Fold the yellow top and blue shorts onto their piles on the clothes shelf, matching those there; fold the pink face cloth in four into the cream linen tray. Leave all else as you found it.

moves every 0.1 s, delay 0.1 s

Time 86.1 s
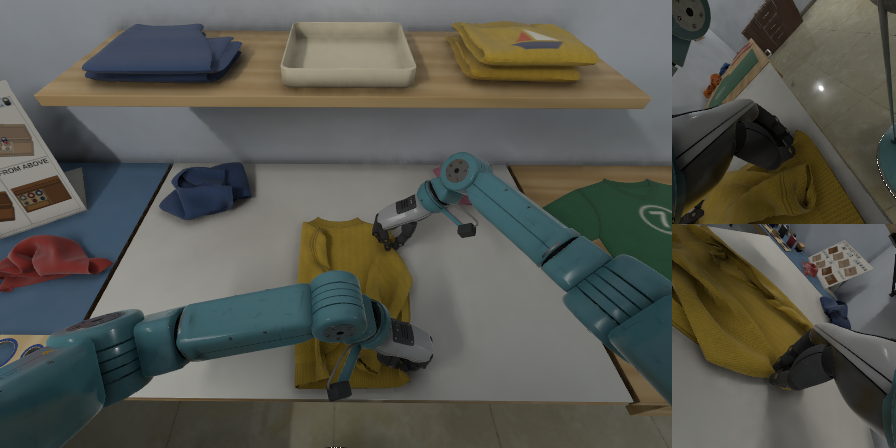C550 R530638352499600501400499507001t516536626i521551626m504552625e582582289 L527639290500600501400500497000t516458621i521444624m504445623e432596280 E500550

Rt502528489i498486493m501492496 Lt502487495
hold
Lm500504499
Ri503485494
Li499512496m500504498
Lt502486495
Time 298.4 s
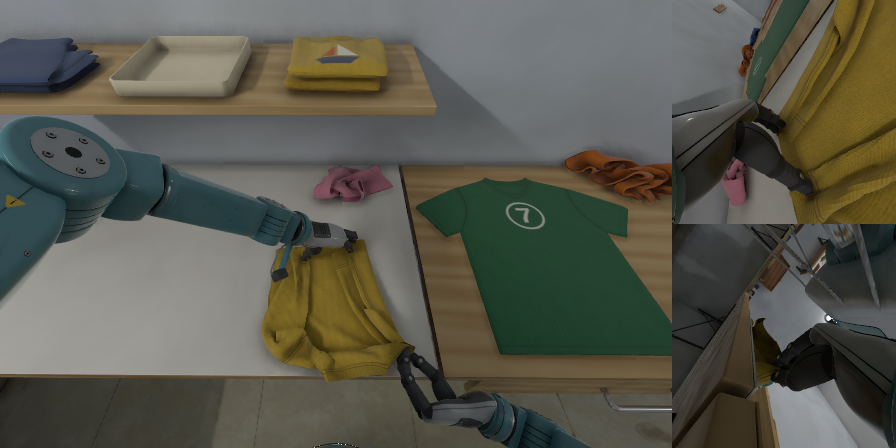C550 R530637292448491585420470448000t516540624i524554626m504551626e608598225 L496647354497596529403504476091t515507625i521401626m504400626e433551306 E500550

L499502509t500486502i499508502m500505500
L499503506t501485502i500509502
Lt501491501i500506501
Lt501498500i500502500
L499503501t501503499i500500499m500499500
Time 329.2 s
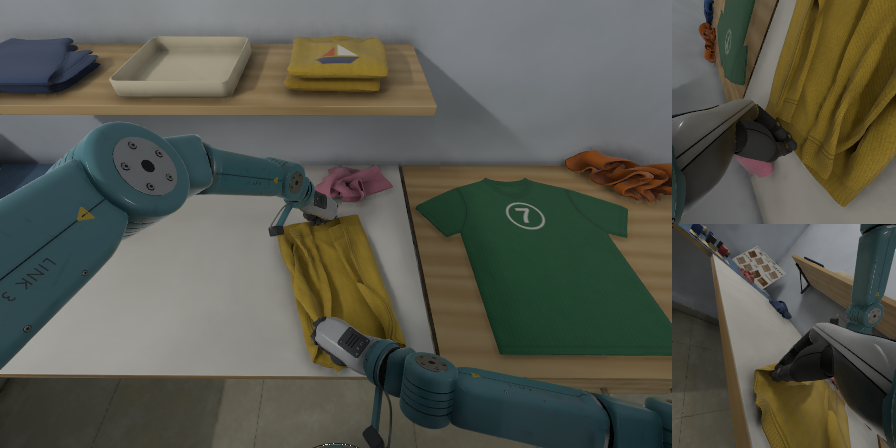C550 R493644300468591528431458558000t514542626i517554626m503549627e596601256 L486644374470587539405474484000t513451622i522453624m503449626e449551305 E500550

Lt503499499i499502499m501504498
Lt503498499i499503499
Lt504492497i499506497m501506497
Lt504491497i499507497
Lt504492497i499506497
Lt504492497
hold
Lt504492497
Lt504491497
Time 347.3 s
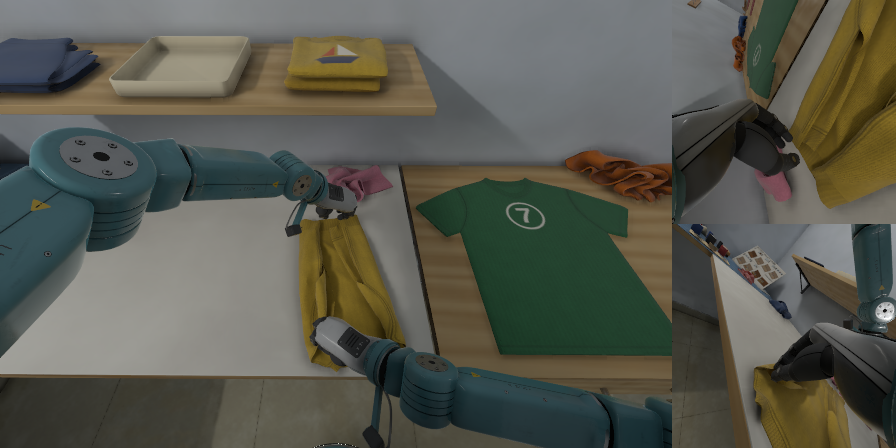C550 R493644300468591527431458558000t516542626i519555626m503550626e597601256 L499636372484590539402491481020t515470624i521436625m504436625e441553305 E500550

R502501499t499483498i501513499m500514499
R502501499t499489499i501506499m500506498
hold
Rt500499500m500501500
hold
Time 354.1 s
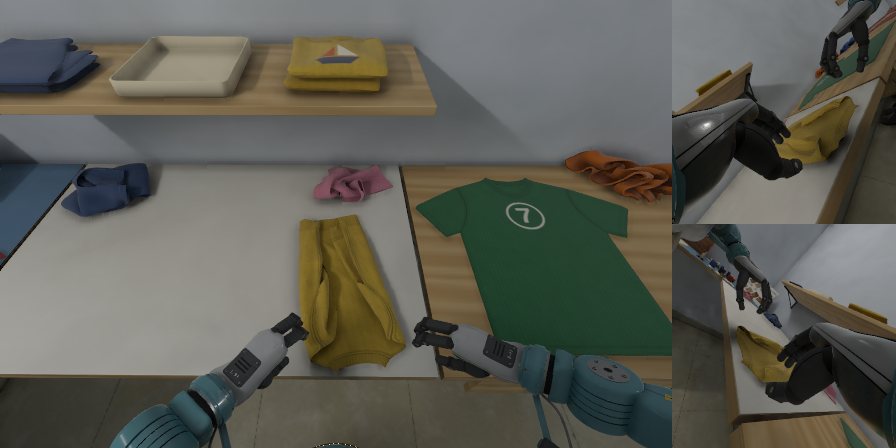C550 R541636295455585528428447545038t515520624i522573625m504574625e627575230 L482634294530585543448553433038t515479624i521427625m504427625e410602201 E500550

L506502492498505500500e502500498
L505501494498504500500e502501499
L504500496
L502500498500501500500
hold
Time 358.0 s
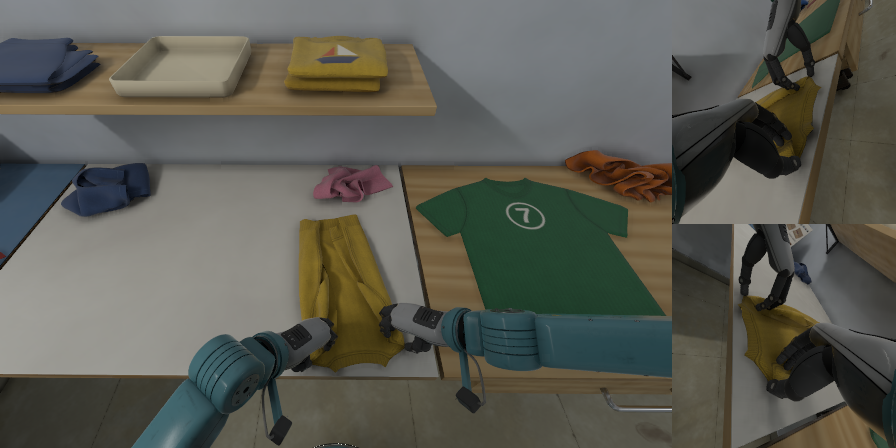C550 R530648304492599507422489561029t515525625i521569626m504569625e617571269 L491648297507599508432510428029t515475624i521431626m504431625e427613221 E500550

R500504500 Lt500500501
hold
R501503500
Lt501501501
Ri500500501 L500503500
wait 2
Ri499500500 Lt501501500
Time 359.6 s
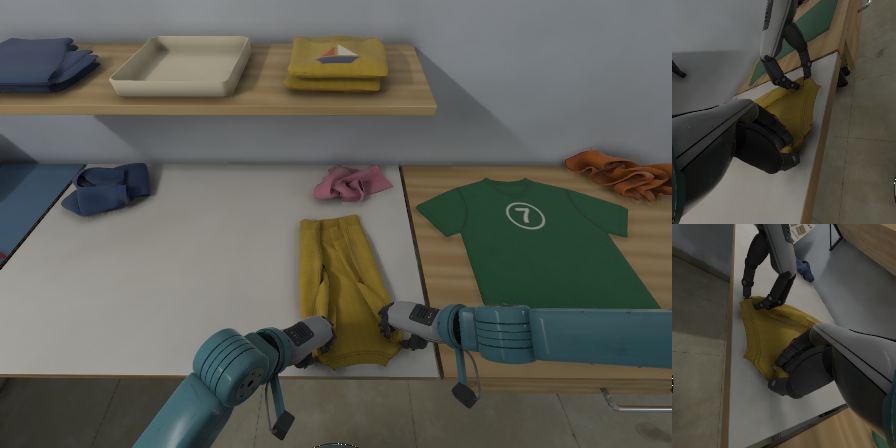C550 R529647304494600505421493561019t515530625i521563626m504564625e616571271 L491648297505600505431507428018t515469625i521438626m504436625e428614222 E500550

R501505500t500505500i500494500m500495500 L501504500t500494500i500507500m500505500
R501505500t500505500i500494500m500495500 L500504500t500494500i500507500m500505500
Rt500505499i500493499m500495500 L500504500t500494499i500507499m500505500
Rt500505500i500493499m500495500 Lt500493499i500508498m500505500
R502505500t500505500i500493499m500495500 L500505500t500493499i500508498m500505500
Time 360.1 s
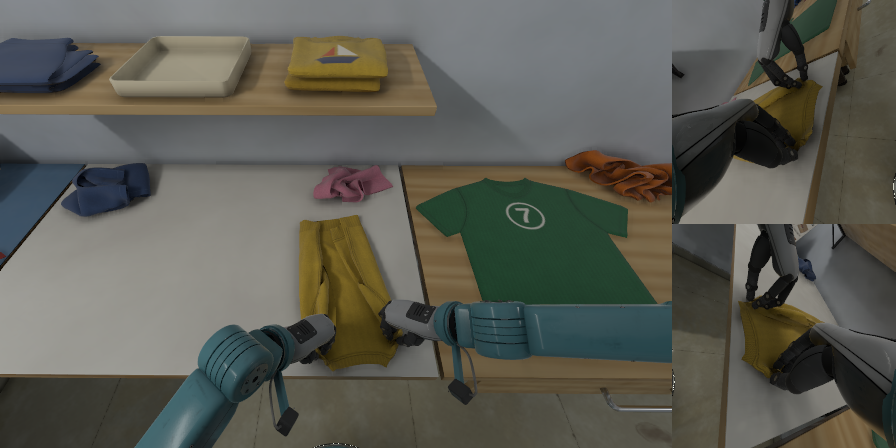C550 R529647305495600504421494561005t515536624i521555626m504557625e615571273 L492648298504600504431506428004t515463625i522445626m504443625e430614224 E500550

Ri500499500m500495500 Lt500498499i499503499m500505500
Rt500507499m500495499 L499504499t501491497i499506498m500502499
R502505499t500508498i500494498m500498499 Lt501482494i498511496m501504498
Rt501515495i499489496m500496498 Lt502476491i498515494m501506497
Rt502522492i499484494m501493497 Lt502475491i498516493
Rt502523491i498484494
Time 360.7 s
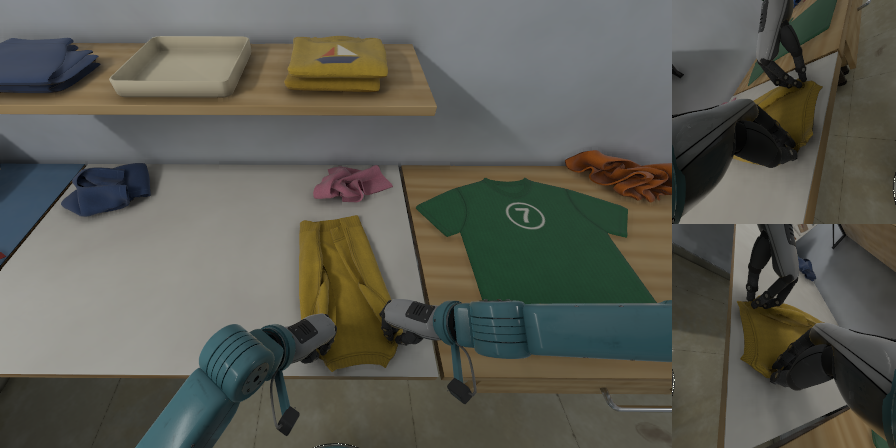C550 R528647305495600504421494561001t515538625i521554626m504555625e615571273 L492648298504600504431506428001t514463625i520447626m504446625e430614224 E500550

L499504500499499501500m500506497
Rm500493497
Rt503524491i500484494
hold
Ri501484493
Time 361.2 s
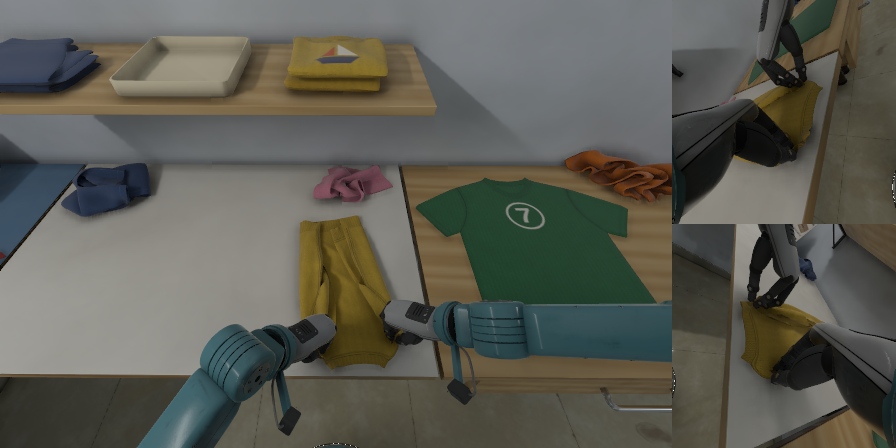C550 R528647305495600504421494561000t514538625i519552626m504554625e615571273 L492648298503600504432505427000t513462625i517447626m504447625e430614224 E500550

Rt503525490m500493497 L498504500
hold
Rt503525490i494489495m501492497
hold
hold
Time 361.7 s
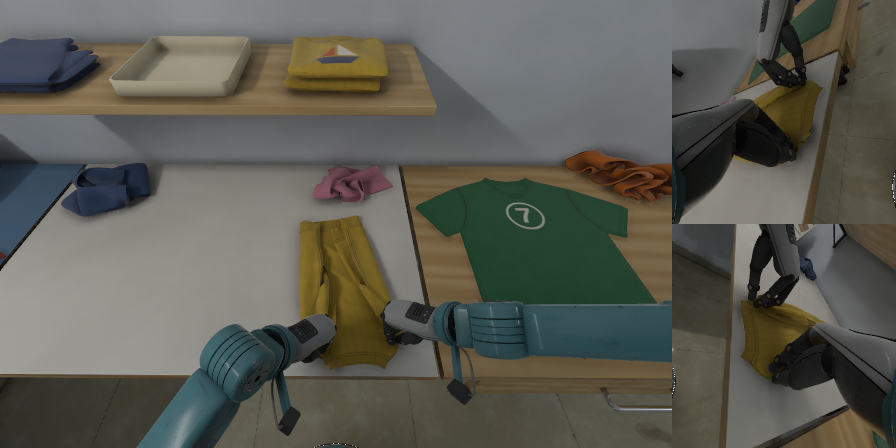C550 R528648305496600504421494561000t513539625i526548625m504553625e615571273 L492648298503600504432505427000t513462625i517447626m504447625e430614224 E500550

hold
R502501500t504524491i495489495 L498502500500500499500
R503499500500501501500 L497499500501500498500e489498501
R503494501502501503500 L496494501504500497500e485497499
R503490502503502504500i495488495 L496489502505500495500e487497496
R502487503504502505500 L497487503506500494500
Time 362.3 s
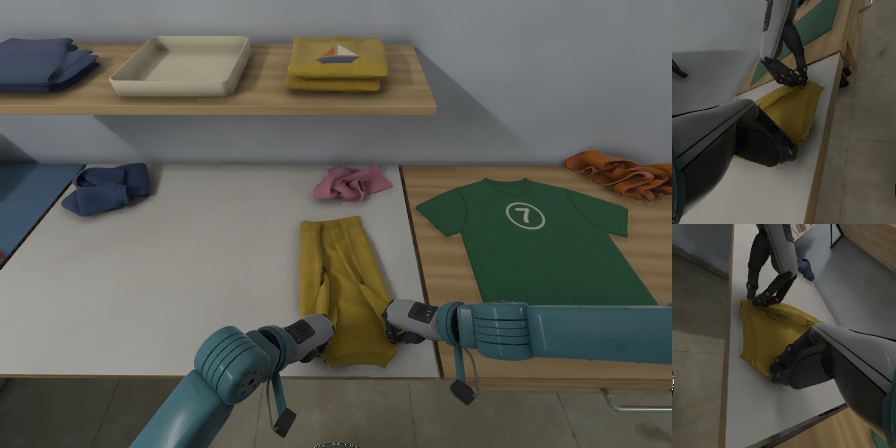C550 R529647305494600505422492561000t513539625i525548625m505554626e616570272 L491647298506600506432509427000t513462625i517447626m504447625e427613224 E500550

R501486504504501505500 L496486504506500494500
R501485505504501505500 L497485505506500494500
R500484506504501505500 L497484506506500494500
R500484508504501505500 L497483508506500494500
R500483509504501506500 L497483509506500495500
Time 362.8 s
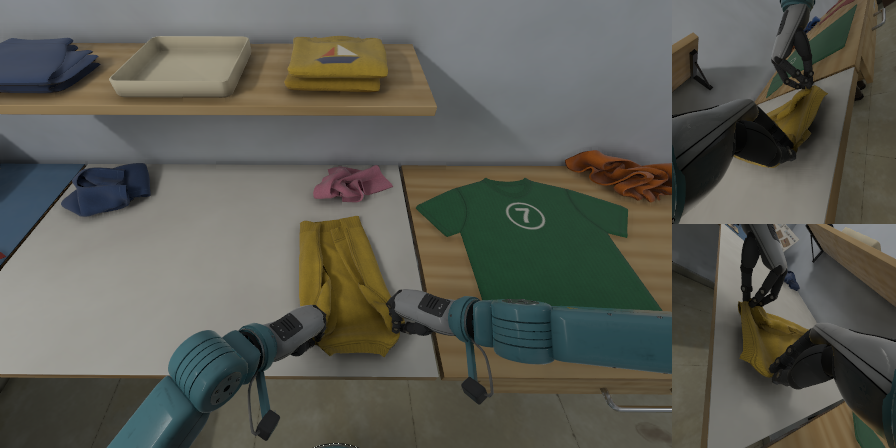C550 R530640307486598511424482563000t513539625i525547625m505554626e620569267 L490640300516598516433522429000t513462625i517447626m504446625e422612221 E500550

R499486507504501505500 L498486509505500496500
R499490505503501503500 L499490507503500497500
R499495503 L500495504502500498500
hold
hold
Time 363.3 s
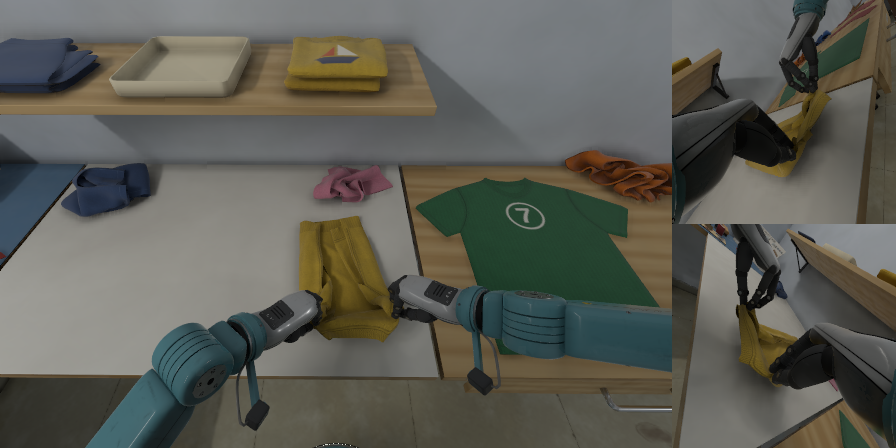C550 R529632311479596518427473562000t513539625i525547625m505554626e621568265 L490632305523594524435533431000t513462625i517446626m504446625e419611223 E500550

hold
hold
R500500500
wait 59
R500499500 L500499500
R500496502501500501500 L499495502
R499491505501501501500 L499491504501499499500
R498486508502501502500 L499487507
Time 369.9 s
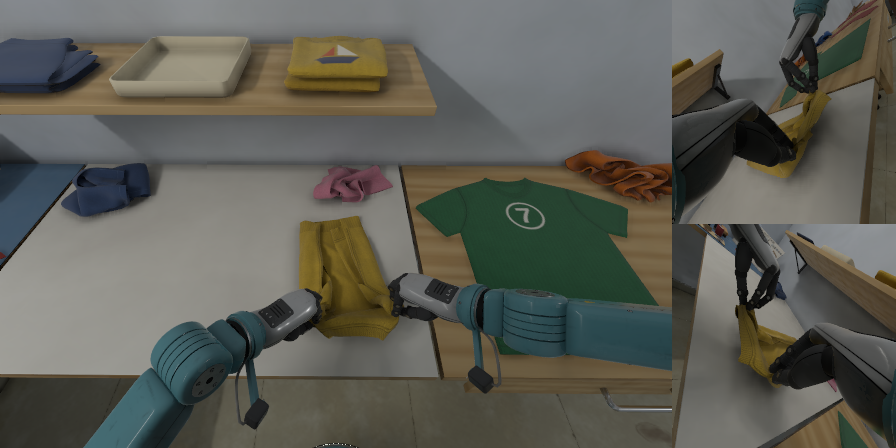C550 R529631311478596519427471562000t513539625i525547625m505554626e622568265 L490631305523594524435534431000t513462625i517446626m504446625e419612223 E500550

R498483510502502502500 L499483510502499498500
R498481513502502503500 L498480513502499498500
R497479516503503503500 L497480516502499498500
R496480521503503503500 L497480521502499498500
R495481525503503503500 L496481525502498498500
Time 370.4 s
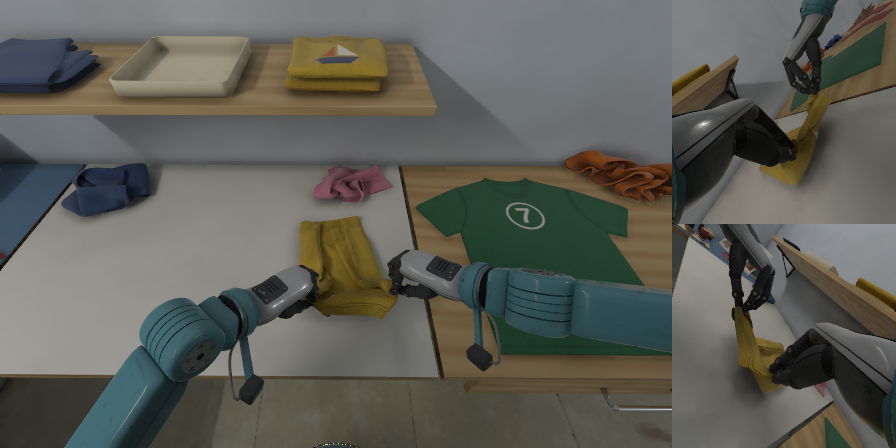C550 R527622318475594523431466564000t513539625i525547625m505554626e622565266 L488622312526593528438538431000t513462625i517446626m504446625e419612229 E500550

R495484529501503501500e492492518 L496484529500496500500
R494487532499504499500e488489524 L495487532497494502500
R494490535498504498500 L495490535496493504500
R494492535497504497500 L495493536496493504500
R494496533495504496500 L495496533494493504500e509493538
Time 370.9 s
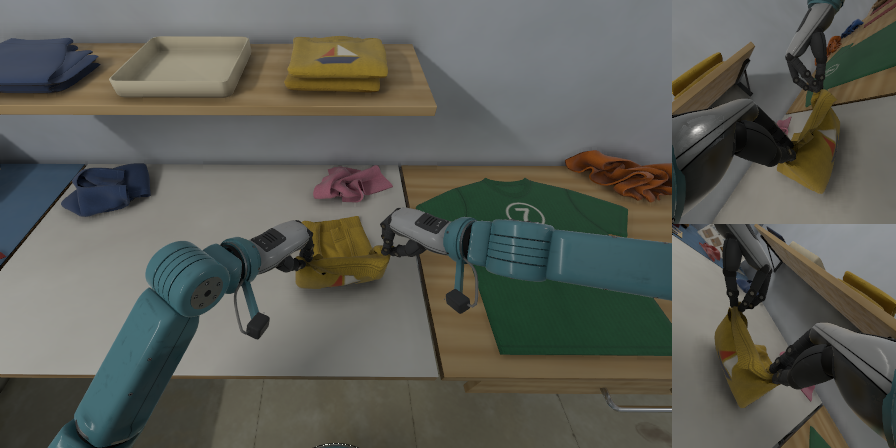C550 R524615335477594524435466568000t513539625i525547625m505554626e617561276 L486615328521594527443534425000t512462625i517446626m504446625e424612244 E500550

R494500532494504494500 L495499531492493505500e503489539
R494504530493504493500 L496504530491493505500e505487536
R494506528492504493500 L497507528491493506500e505486534
R495509526491504493500 L497510526491493506500e502484533
R495511525491504493500 L496511525491493506500e500482532
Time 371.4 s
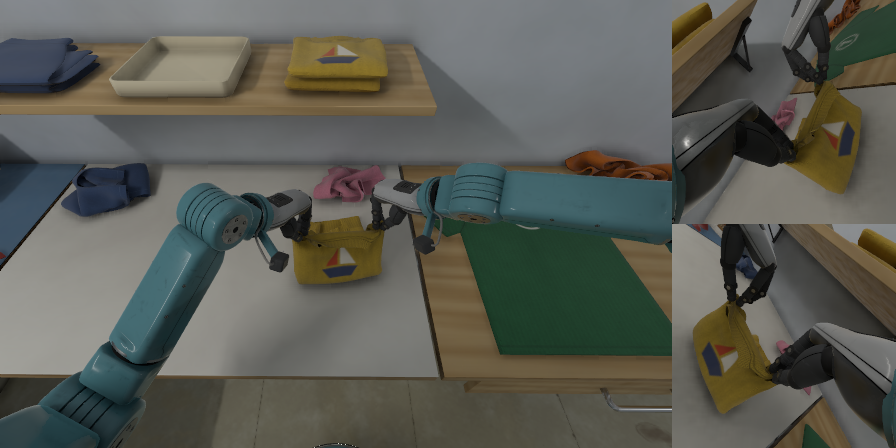C550 R522616350488598513437483576000t513539625i525547625m505554626e605555290 L484617344509599514451517414000t512462625i517447626m504446625e428606264 E500550

R495512524491503492500 L496512524490493505500e501481530
R495513522491503492500 L497513522490493505500e503480529
R496514520491502492500 L498515520489494505500e504479528
R496516519491502493500 L498516519489495505500e505478526
R496516517491502493500 L498516517490496504500e507480523
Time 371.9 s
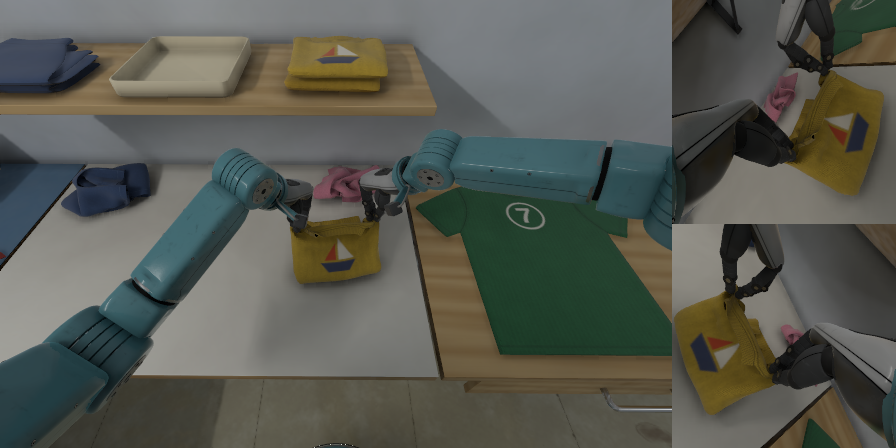C550 R520623360501600498440503580000t513539625i525547625m505554626e589551300 L482623354499600497460497408000t512462625i517447626m504446625e429596280 E500550

R497516514492501494500 L498515514491496504500e510483518
R498514511494501495500 L498514511492497503500
R498512509495501496500 L499512509494497503500
R498510506496501496500 L500510506495498502500
R499508505497501497500 L499507504496499501500
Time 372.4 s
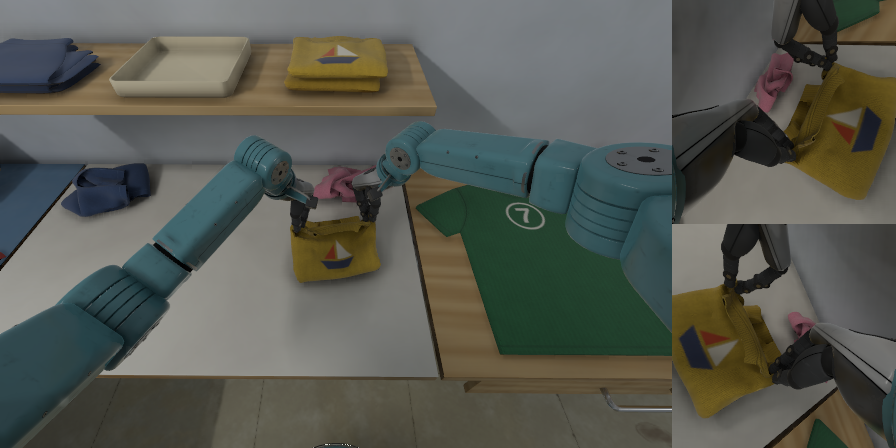C550 R519631367511598483443521580000t512539625i525547625m505554626e572555304 L481631360493598480468478408000t512462625i517447626m504446625e434588289 E500550

L500504503498499501500
R500502501500500499500 L500501501
hold
hold
hold
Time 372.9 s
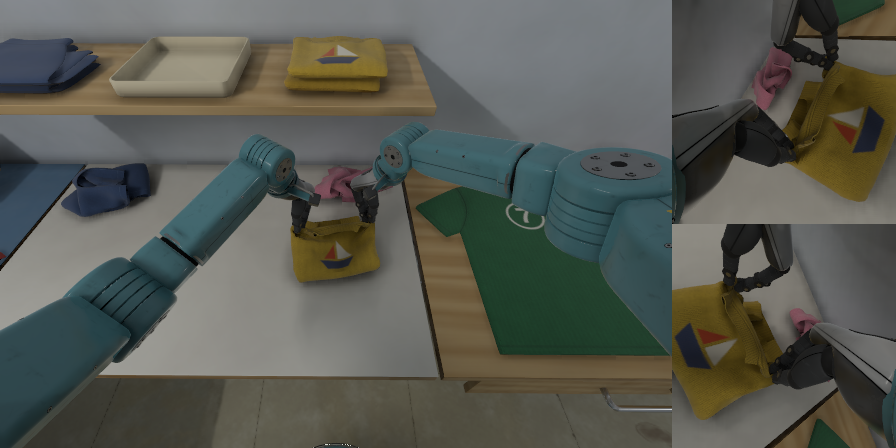C550 R519633368514597481444524580000t512539625i525547625m505554626e568557304 L481633361492597477469476408001t512462625i517447626m504446625e437586290 E500550

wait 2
R500503500499500500500 L500504501
R500507501 L500507502499500500500
R499511502499500499500 L500510502
R499513503499500499500 L500512503499501500500
R498515503498500499500 L500514503
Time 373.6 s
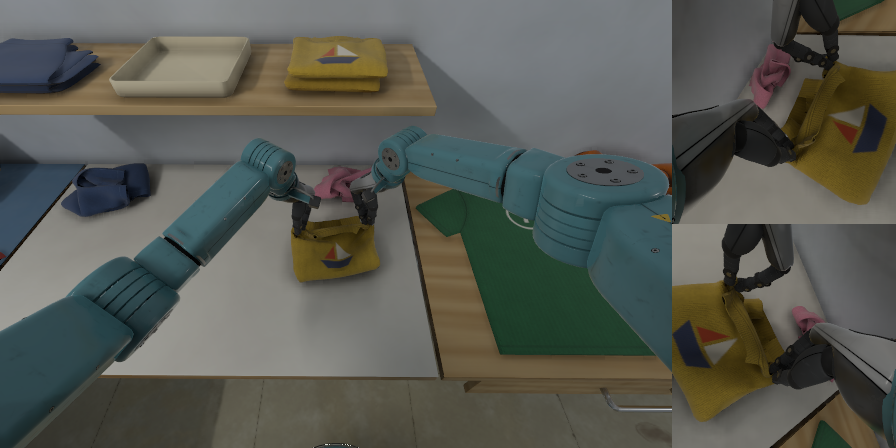C550 R518636368514597479444525579000t512539625i525547625m505554626e565559304 L481636362492597476469475408001t512462625i517447626m504446625e438586290 E500550

R499514503 L500513503499500501500
R499512502499500499500 L500511503499500501500
R500509502 L500508503
R499506501
hold
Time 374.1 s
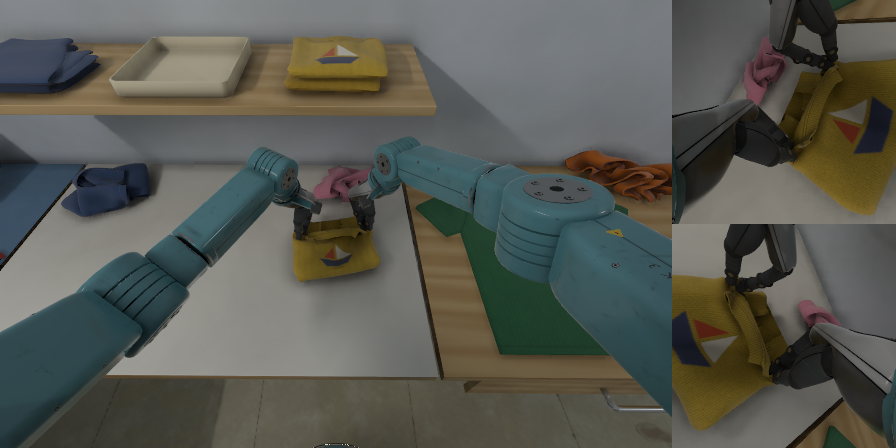C550 R518642369515596477445528579000t512539625i525547625m505554626e556564302 L481641363491596474468473409001t512462625i517447626m504446625e441585291 E500550

L500501500
hold
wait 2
Rt504521492i495491496m500493496 Lt505479492i503514495m501505498
R499500501501500501500t504509496i496499499m500500498 L501501501501500499500t504490496i503505498m500499499
R499501502503501502500t503495499i498511501m500508499 L501501503503500499500t503503499i503492500m500492500
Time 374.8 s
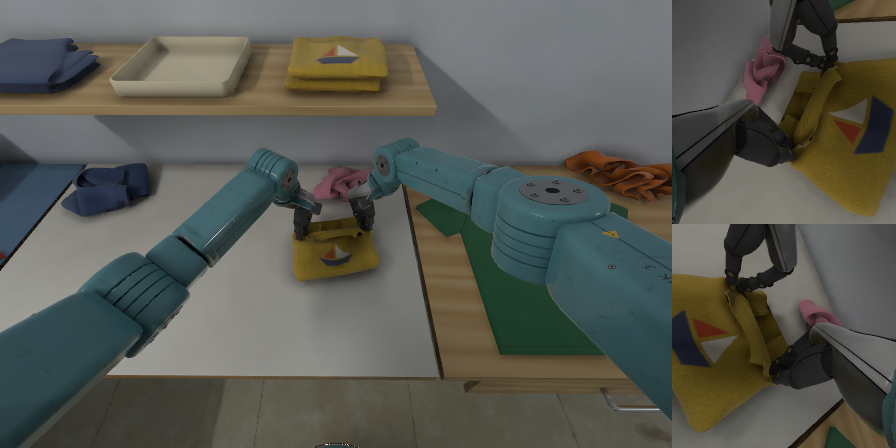C550 R518642369516596477445527579000t512539625i524548625m505554626e555564302 L481642363491596475468473409001t513462625i518447626m504446625e441585291 E500550

R498502503504500502500t504490500i500516501m500510500 L501501504504500499500t502508499i502485501m500490500
R497502505504500503500t505489500i499514499m500509500 L502501506505500498500t501509499i501487499m500491500
R496501507504499503500t502493500i499512499 L502501507505501498500t500507500i501494499m500496500
R495501508505499504500i500504500m500501500 L502501509506501498500t500502500i500500499
R494502509505499504500 L502502510506501498500
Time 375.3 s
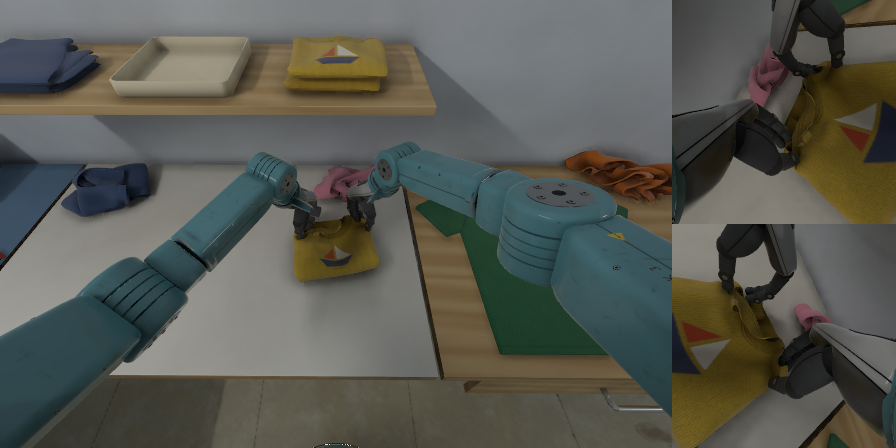C550 R517643371512598483444521580018t515530624i521562625m504565625e557565302 L481642366494598480468479408020t515470624i521435625m504436625e440586290 E500550

R494502509505499504500t499500500i500498500 L502502510506501498500
R494501509506499503500i500499500 L502501510506501498500
R495501508506499503500 L501501509506501498500
R497501507505499504500t500501500 L501500508506501498500
R499499506505499504500 L500499506506502498500
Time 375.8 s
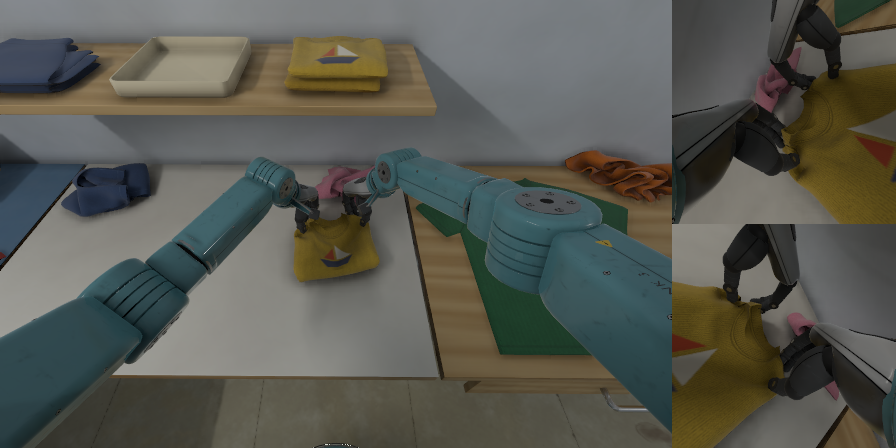C550 R513643377505600493441508580021t515529624i521565625m504565626e554567301 L483643372497600492465492407021t515471624i521436625m504435625e440587290 E500550

R500497505505499504500 L500497504506502497500
R501493504505498504500 L499494503506502497500
R500489502505498504500 L498490503505501498500
R501487502504498503500 L498489502505501498500
R501488501503499503500e516492503 L499489501504501498500
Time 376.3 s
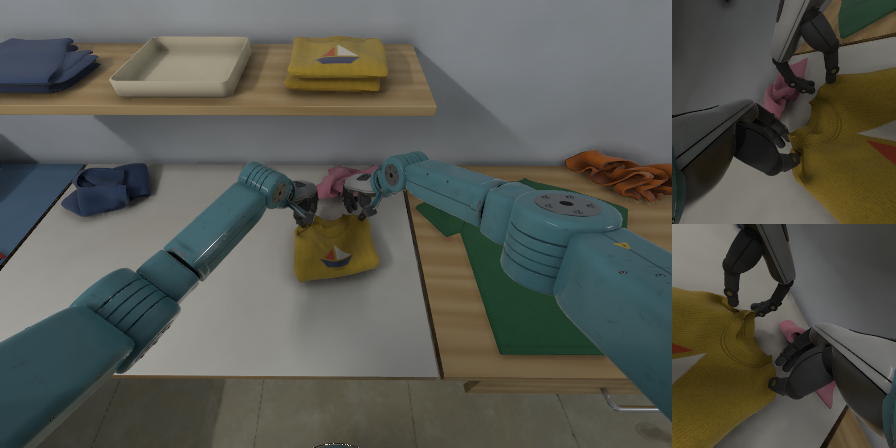C550 R513641379498600502439497579020t515529624i521565625m504565626e561568301 L482641374501600502462503407021t515471624i521436625m504435625e437589288 E500550

R500491500502499502500 L498491500503501499500
R501493500502499501500 L498494500502501499500
L500497500
hold
R500500500500500501500
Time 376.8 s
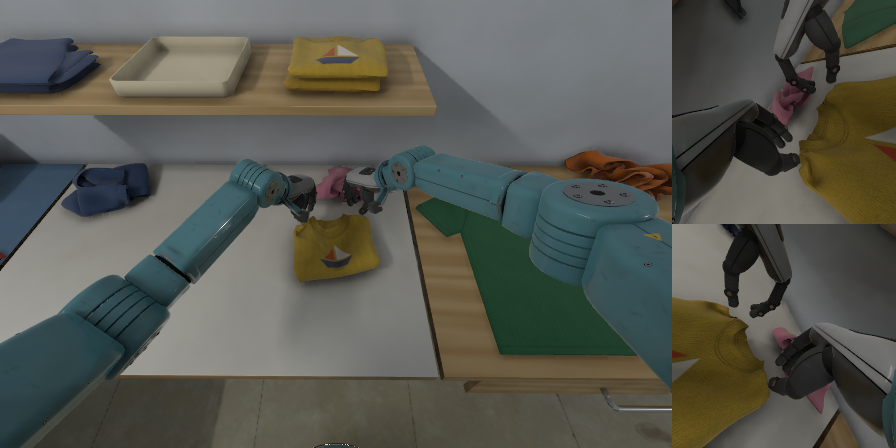C550 R513636380495600507438492578020t515529624i521565625m504565626e566565302 L482637375504600508461508408021t515471624i521436625m504435625e434590287 E500550

hold
hold
R502499499501499501500t500494500i500506500m500506500 L497499499502501499500t500506500i500494500m500494500
R506497498503497503500t500488500i500511500m500511500 L493497498504503498500t500512500i500488500m500488500
R511495497505495505500t500484500i500516500m500515500 L488495495506505497500t500516500i500484500m500484500
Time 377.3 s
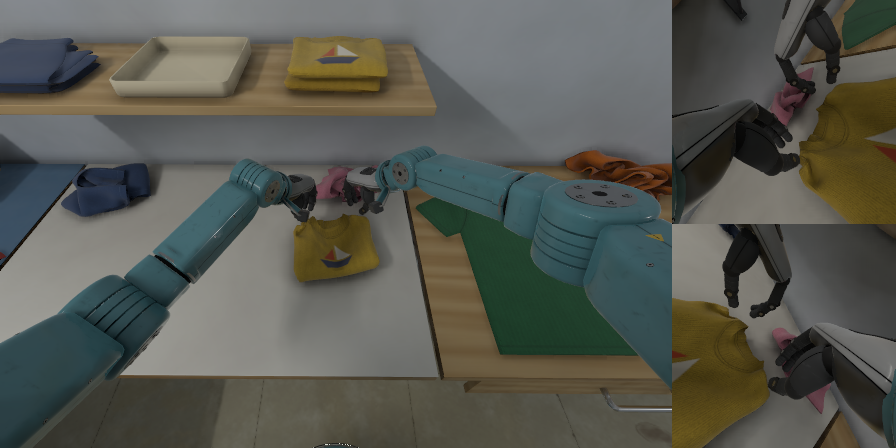C550 R513636380494600507437491577023t515528624i521566625m504566626e567565302 L482636375504600508460509409023t515472624i521434625m504434625e434591286 E500550

R514495495505494506500t500487500m500512500 L486494492507506496500t500512500i500488500
R515495491507492508500 L483495488509508495500t500507500
R516496487508491509500 L482496485510509494500
R517497484509491509500 L483497482511509493500
R517498483508491509500 L485498480511509493500
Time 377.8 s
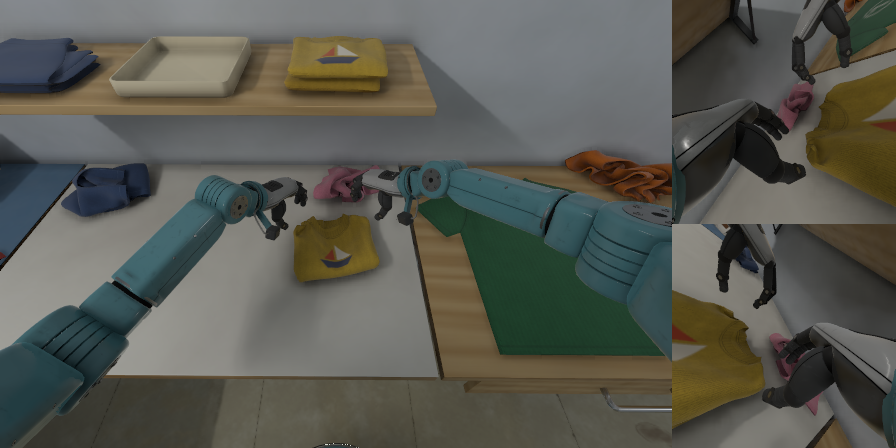C550 R520634377481597517430475567055t515512624i521582625m504582626e583569297 L474634370513597522451525417055t515488624i521418625m504418625e420595278 E500550

R516499482508490510500 L487499478510510493500
R515500480508490510500 L488501476510510493500
R514503477507490510500 L489503473509509492500
R513505473506490510500 L490504469508509492500
R511507469506490510500 L492507465508509492500e472494476
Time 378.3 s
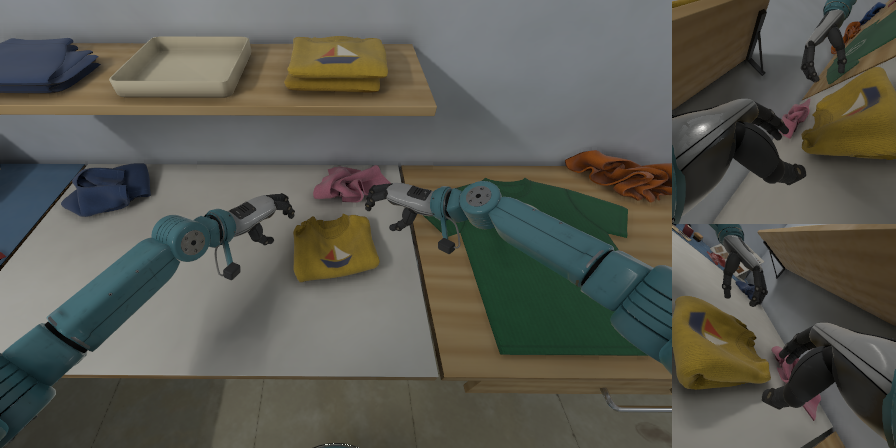C550 R527633368463590525427456552056t515511624i521582625m504582626e594583283 L469633360528589535443545431056t515488624i521418625m504418625e403596265 E500550

R511508467506490510500 L493509463507509492500e486506467
R509508466505491510500 L494509463507508492500e500517461
R508508468504492509500 L496507465507508493500
R506508473503494507500 L497507471506507494500
R504507479503495505500 L498506478504505496500
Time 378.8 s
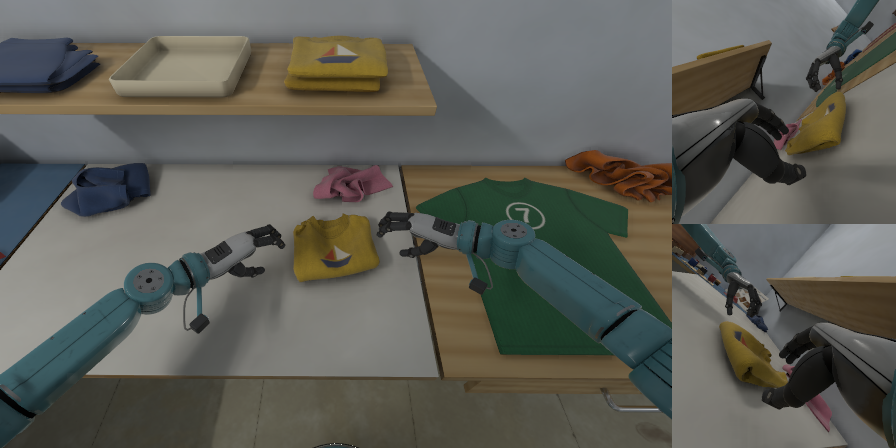C550 R532636350443578526429437533056t515511624i521582625m504582626e598593269 L465636340547578541441563449056t515488624i521418625m504418625e397599247 E500550

R502504488e502502494 L499504487502503498500
R500502496e502498500 L500501495501501499500
hold
R500501500
hold
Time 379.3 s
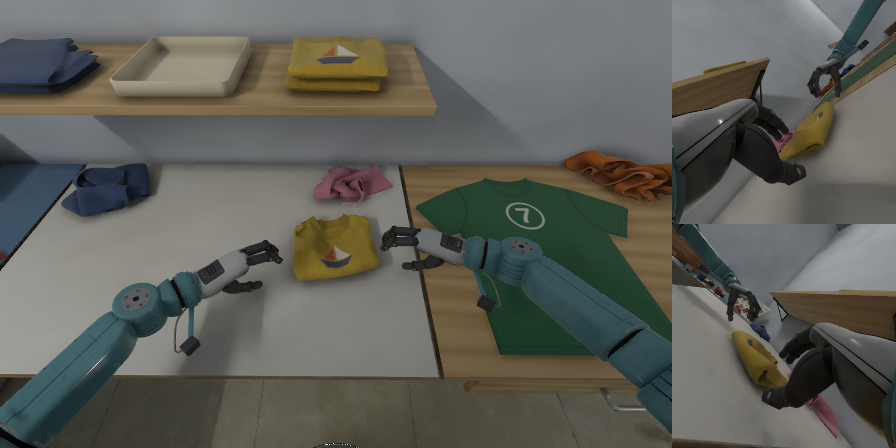C550 R533638344438574525431433528056t515511624i521582625m504582626e599594265 L464638334552574542442567454056t515488624i521418625m504418625e400603240 E500550

B503500500
B514500499
L500501501 B529499499
B539499498
B538499498
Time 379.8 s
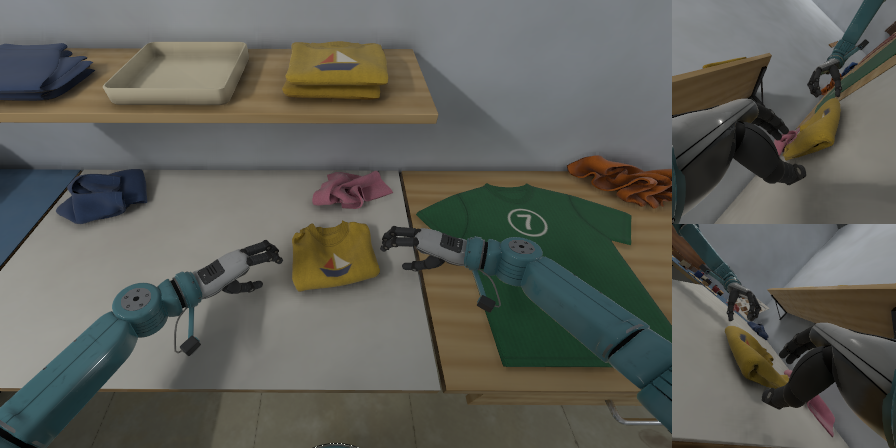C550 R533638344438574525431433528056t515511624i521582625m504582626e599594263 L465638334552574542442567454056t515488624i521418625m504418625e400603238 E500550

B527499499
hold
hold
hold
hold
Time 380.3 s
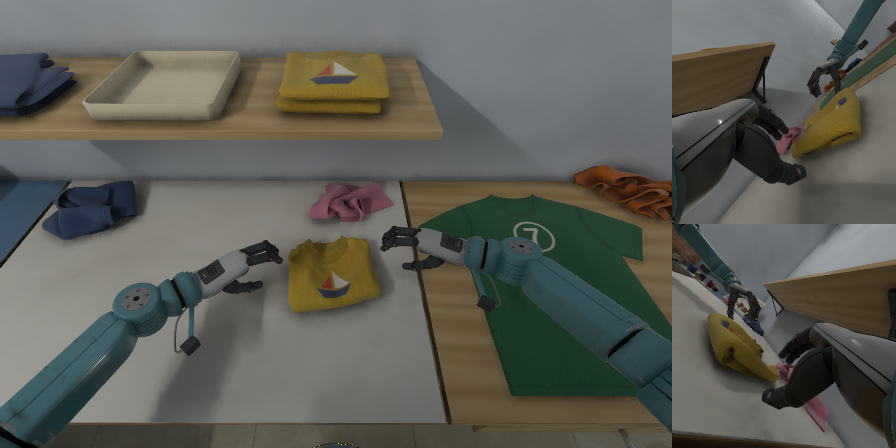C550 R533638344438574525431433528056t515511624i521582625m504582626e599594266 L465638334552574542442567454056t515488624i521418625m504418625e400603241 E500550

hold
hold
hold
R496501500t500497500i500504500m500503500 L503501501t500504500i500496500m500496500
R492502501t500496500m500504500 L507502502
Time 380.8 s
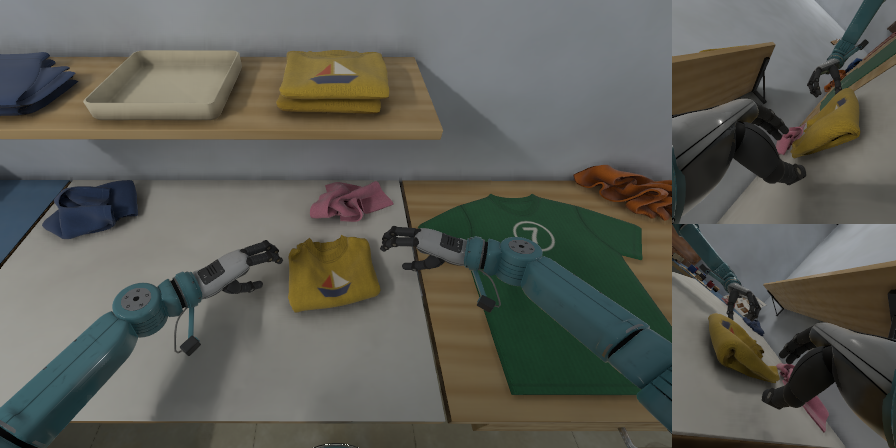C550 R533638344438574525431433528056t515511624i521582625m504582626e599594265 L465638334552574542442567454056t515489624i521418625m504418625e400603240 E500550

R487503501 L511503503
R484503502500499500500 L513503505
R482504503i500501500 L514504506
R483504504 L514505507
R484504504 L513505507
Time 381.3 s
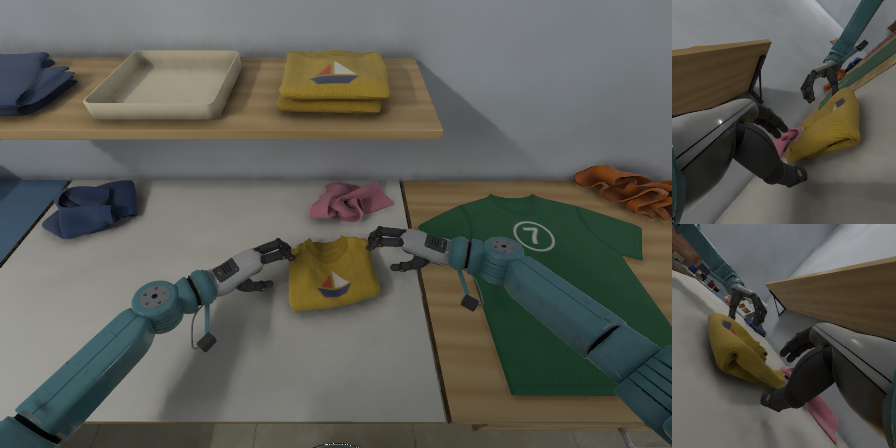C550 R526639345438574524431433527063t515508624i521586625m504586626e595596267 L470639336552574542442567454063t515492624i521414625m504414625e404605243 E500550

R484504505 L513504508
R487505505 L510504507
R490504503 L507503506
R495502502
hold
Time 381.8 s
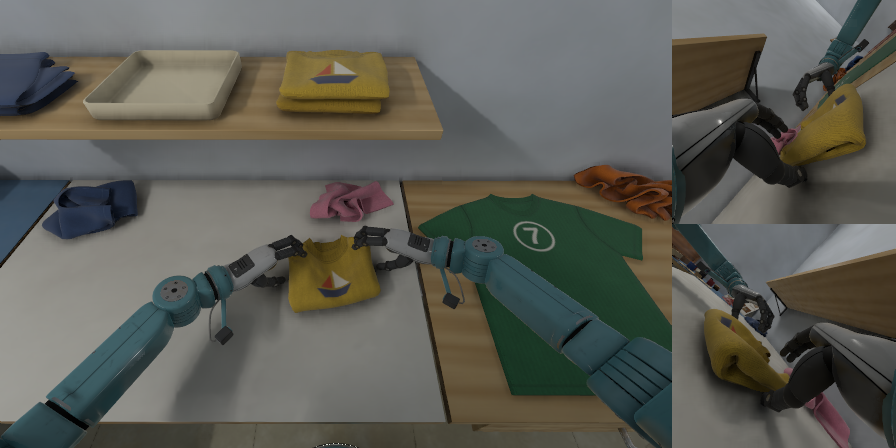C550 R518642347438574524431433527064t515507624i521586625m504586626e589597270 L476642340552574542442567454063t515492624i521414625m504414625e409606247 E500550

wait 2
R500501500t500505500i500495500m500495500 L501501501t500494500i500506500m500505500
R499502500 L501502502
R498502501t500505500i500495500m500495500 L502502502t500494500i500506500m500505500
R497502501t500504500i500495500m500495500 L502502502t500496500i500505500m500505500
R497502501t500504500i500495500m500495500 L502502501t500496500i500505500m500505500
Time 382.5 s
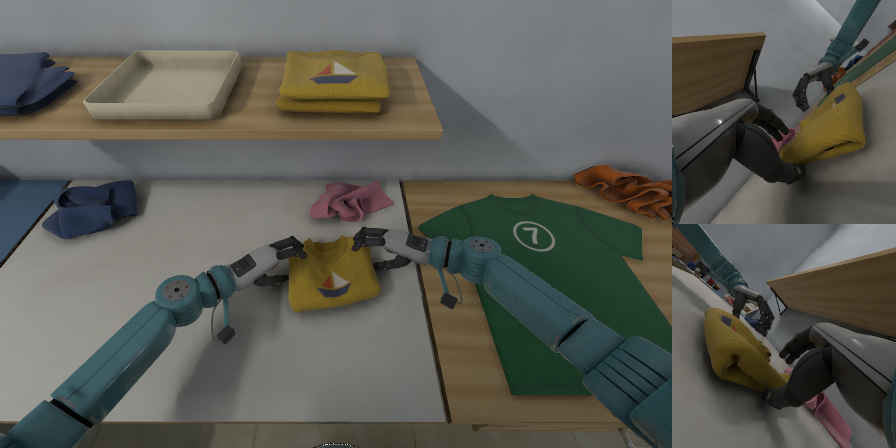C550 R518642348438575524431433527055t515512624i521581625m504581626e588598270 L477642341552574542442567454052t515487624i521420625m504419625e410607248 E500550

R497502501t500504500i500495500m500494500 L502502501t500496500i500505500m500505500
R498502501t500504500i500495500m500494500 L502502502t500496500i500504500m500504500
R498503501t500504500i500495500m500494500 L502502502t500496500i500504500m500504500
R498503501500499500500t500504500i500495500m500494500 L501502502t500496500i500504500m500504500
R498502501t500504500i500495500m500494500 L501503501t500496500i500504500m500504500
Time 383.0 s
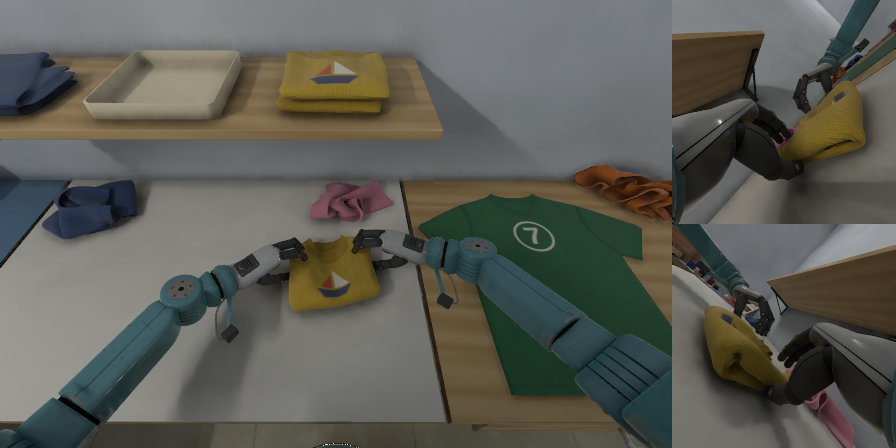C550 R517644348438574524431433527040t515517624i521573625m504572626e586598271 L478643341552574542442567454039t515481624i521427625m504426625e411607248 E500550

R498502501t500504500i500495500m500494500 L501503502499499500500t500496500i500504500m500504500
R497502501t500504500i500495500m500494500 L502502502t500496500i500504500m500504500
R497502501t500505500i500495500m500494500 L502502502t500496500i500504500m500504500
R498503501t500505500i500495500m500494500 L502503501t500496500i500504500m500504500
R498503501t500505500i500495500m500494500 L502502501t500496500i500504500m500504500
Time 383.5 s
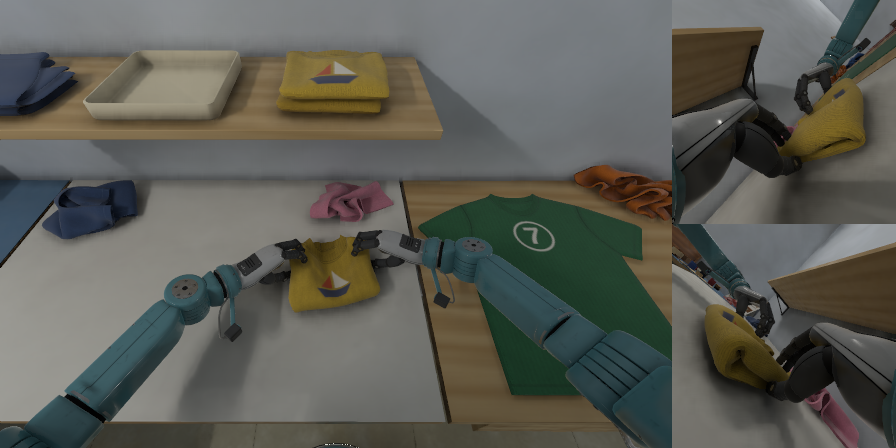C550 R515645349438574524431433527026t515523624i521566625m504563626e584598272 L478645342552575542442567453027t516475624i521434625m504433625e413608249 E500550

R498502501t500505500i500495500m500494500 L502502501t500495500i500504500m500504500
R498502501t500505500i500495500m500494499 L502502502t499495500i500504500m500504500
R498503501t500505500i500495500m500494499 L502503502t499495500i500504500m500504500
R497503501t500505500i500494500m500494500 L502503502t500495500i500504500m500504500
Rt500505500i500494500m500495500 Lt500495500i500505500m500505500
